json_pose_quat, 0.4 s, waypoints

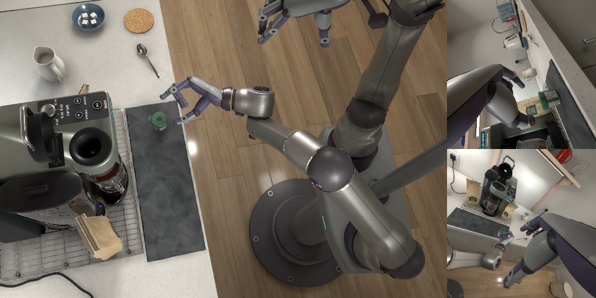R 335 -205 446, 0 0 -100, 98 -19 0, 106, tips 16 -12 136, 28 115 137, 6 116 138, -18 116 134. L 597 -236 96, 88 38 -30, -43 89 -14, 40, tips 17 -8 137, 26 -94 138, 6 -36 99, -11 -31 88. Camera 560 262 1099, -9 -34 -94, -99 8 7
{"right": {"position": [0.335, -0.205, 0.446], "rotation": [0.000, 0.771, 0.637, 0.000], "gripper": 0.106, "thumb": [0.016, -0.012, 0.136], "index": [0.028, 0.115, 0.137], "middle": [0.006, 0.116, 0.138], "ring": [-0.018, 0.116, 0.134]}, "left": {"position": [0.597, -0.236, 0.096], "rotation": [0.588, -0.223, 0.774, 0.076], "gripper": 0.040, "thumb": [0.017, -0.008, 0.137], "index": [0.026, -0.094, 0.138], "middle": [0.006, -0.036, 0.099], "ring": [-0.011, -0.031, 0.088]}}

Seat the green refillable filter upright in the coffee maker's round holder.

{"left": {"position": [0.610, -0.232, 0.078], "gripper": 0.033, "thumb": [0.017, -0.009, 0.137], "index": [0.026, -0.092, 0.138], "middle": [0.005, -0.037, 0.099], "ring": [-0.011, -0.032, 0.088]}}
